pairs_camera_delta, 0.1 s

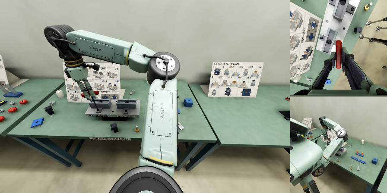R -285 -21 496, 0 75 66, 33 62 -71, 15. Base. Head 1 41. Camera 539, 0 -76 -65

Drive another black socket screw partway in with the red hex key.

position x=+0 y=-1 z=+0 rotation rx=+0.0 ry=+9.8 rz=+7.8 grip=-15 | base forward=+0 left=+0 turn_left=+0.0
